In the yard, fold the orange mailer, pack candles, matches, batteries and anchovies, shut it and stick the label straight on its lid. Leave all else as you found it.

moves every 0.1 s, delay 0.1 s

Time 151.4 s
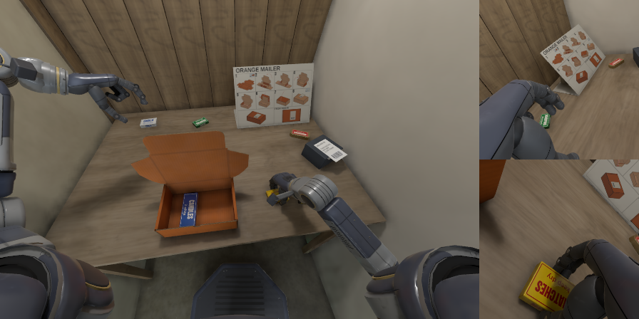C550 R539637325500600500473500596049t515510625i524575625m506574625r490541557l479540552e599620252 L423567356543590503447528420062t515492624i524415626m506415626r490460566l479461559e383576275 E500550

R501454500500493500500e511483535
R499450498500486500500r500501499l500501499e515475539
R492451491500478500500
R483459483500472500500
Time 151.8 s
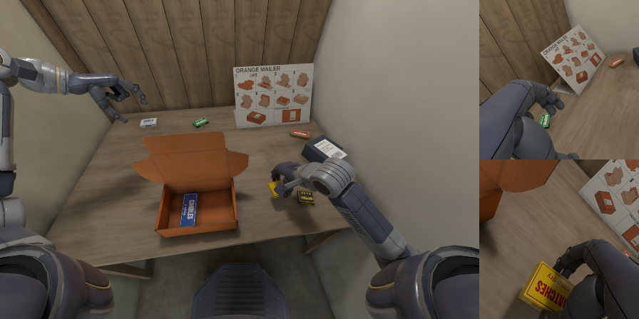C550 R537616323500600500455500589049t515510625i524575625m506574625r490542556l478541551e604610268 L423567356543590503447528420062t515492624i524415626m506415626r490460566l479461559e383576275 E500550

R471475481500468500500
R462491482500467500500
R457499487500467501500
R455500492499467501500
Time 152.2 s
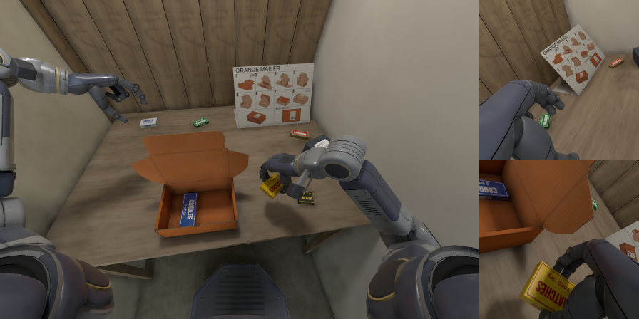C550 R522610317500600501418500557049t515510625i524575625m506574625r490542556l478542551e602604280 L423567356543590503447528420062t515492624i524415626m506415626r490460566l479461559e383576275 E500550

R453500494499467501500e479486537
R452500494500468501500
R450500494500469500500
R448500493500472500500
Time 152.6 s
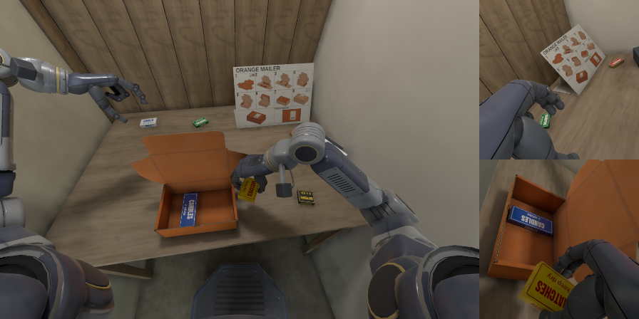C550 R504610314500600500402500518049t515510625i524575625m506574625r490542556l478542551e590598297 L423567356543590503447527420062t515492624i524415626m506415626r490460566l479461559e383575275 E500550

R448504493500481501500
R452511494501489501500e464495518
R467527495e479506504
R483542497e493520490
